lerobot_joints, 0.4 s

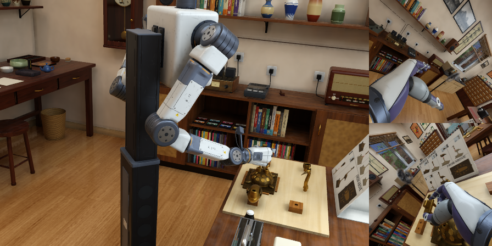R joints -35 -4 0 102 -34 17 108, 390 -142 172, 70 69 -21, 71 -71 4, 23, tips 13 20 124, 14 71 125, 6 45 63, -10 43 56, -22 42 51. L joints -29 12 86 131 102 -67 43, 266 491 533, 79 -59 -14, -60 -80 -4, 96, tips 15 12 123, 21 -106 124, 4 -106 125, -13 -107 122, -28 -104 102. Torso joints 886. Base. Camera -566 -1277 782, 42 84 -34, 90 -43 6
{"right_j1.pos": -35.0, "right_j2.pos": -4.5, "right_j3.pos": 0.3, "right_j4.pos": 102.1, "right_j5.pos": -33.8, "right_j6.pos": 16.9, "right_j7.pos": 108.3, "right_grip.pos": 24, "right_thumb_x.pos": 13.4, "right_thumb_y.pos": 20.0, "right_thumb_z.pos": 124.3, "right_index_x.pos": 14.2, "right_index_y.pos": 70.7, "right_index_z.pos": 125.2, "right_middle_x.pos": 6.3, "right_middle_y.pos": 44.9, "right_middle_z.pos": 62.8, "right_ring_x.pos": -10.3, "right_ring_y.pos": 43.2, "right_ring_z.pos": 55.9, "right_little_x.pos": -22.1, "right_little_y.pos": 42.0, "right_little_z.pos": 50.6, "left_j1.pos": -29.3, "left_j2.pos": 12.2, "left_j3.pos": 85.6, "left_j4.pos": 130.7, "left_j5.pos": 102.2, "left_j6.pos": -67.4, "left_j7.pos": 43.0, "left_grip.pos": 100, "left_thumb_x.pos": 15.0, "left_thumb_y.pos": 12.0, "left_thumb_z.pos": 123.1, "left_index_x.pos": 21.1, "left_index_y.pos": -105.6, "left_index_z.pos": 124.2, "left_middle_x.pos": 4.0, "left_middle_y.pos": -106.2, "left_middle_z.pos": 125.3, "left_ring_x.pos": -12.6, "left_ring_y.pos": -106.9, "left_ring_z.pos": 121.5, "left_little_x.pos": -28.2, "left_little_y.pos": -104.4, "left_little_z.pos": 102.2, "t1.pos": 885.8, "forward.pos": 0.0, "left.pos": 0.0, "turn_left.pos": 0.0}

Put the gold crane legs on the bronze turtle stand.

{"right_j1.pos": -34.8, "right_j2.pos": -3.4, "right_j3.pos": -0.6, "right_j4.pos": 102.7, "right_j5.pos": -33.6, "right_j6.pos": 15.0, "right_j7.pos": 109.3, "right_grip.pos": 8, "right_thumb_x.pos": 15.9, "right_thumb_y.pos": 45.2, "right_thumb_z.pos": 117.3, "right_index_x.pos": 18.3, "right_index_y.pos": 45.8, "right_index_z.pos": 117.4, "right_middle_x.pos": 6.3, "right_middle_y.pos": 44.4, "right_middle_z.pos": 63.1, "right_ring_x.pos": -10.7, "right_ring_y.pos": 42.7, "right_ring_z.pos": 55.7, "right_little_x.pos": -21.7, "right_little_y.pos": 42.1, "right_little_z.pos": 50.5, "left_j1.pos": -29.3, "left_j2.pos": 12.2, "left_j3.pos": 85.6, "left_j4.pos": 130.7, "left_j5.pos": 102.2, "left_j6.pos": -67.5, "left_j7.pos": 43.0, "left_grip.pos": 100, "left_thumb_x.pos": 15.0, "left_thumb_y.pos": 12.0, "left_thumb_z.pos": 123.1, "left_index_x.pos": 21.1, "left_index_y.pos": -105.6, "left_index_z.pos": 124.2, "left_middle_x.pos": 4.0, "left_middle_y.pos": -106.2, "left_middle_z.pos": 125.3, "left_ring_x.pos": -12.6, "left_ring_y.pos": -106.9, "left_ring_z.pos": 121.5, "left_little_x.pos": -28.2, "left_little_y.pos": -104.4, "left_little_z.pos": 102.2, "t1.pos": 885.8, "forward.pos": 0.0, "left.pos": 0.0, "turn_left.pos": 0.0}
